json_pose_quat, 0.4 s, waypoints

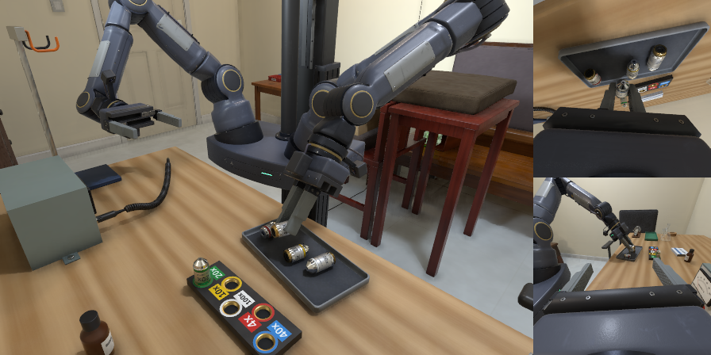R 445 -44 150, -4 100 -7, 100 4 7, 110. L 475 322 56, 62 -13 -77, 47 85 23, 22. Camera 861 565 370, -72 -53 -45, -59 81 -1
{"right": {"position": [0.445, -0.044, 0.150], "rotation": [0.475, -0.489, -0.544, -0.489], "gripper": 0.110}, "left": {"position": [0.475, 0.322, 0.056], "rotation": [0.334, 0.272, 0.902, 0.029], "gripper": 0.022}}

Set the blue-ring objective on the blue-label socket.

{"left": {"position": [0.517, 0.344, 0.076], "rotation": [0.276, 0.584, 0.729, 0.227], "gripper": 0.000}}
